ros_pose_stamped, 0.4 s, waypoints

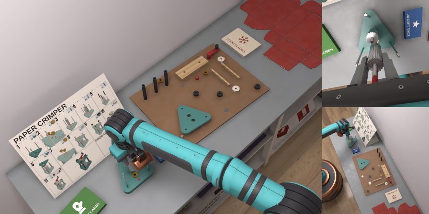R 518 337 164, 0 0 -100, 36 -93 0, 29. Camera -152 376 1403, 55 -14 -82, -34 -94 -7
pose: {position: {x: 0.5179, y: 0.3365, z: 0.1643}, orientation: {x: 0.983, y: 0.184, z: 0.001, w: 0.000}}
gripper: {position: 0.0289}

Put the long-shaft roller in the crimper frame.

pose: {position: {x: 0.5207, y: 0.3367, z: 0.1224}, orientation: {x: 0.983, y: 0.183, z: 0.001, w: 0.003}}
gripper: {position: 0.0190}
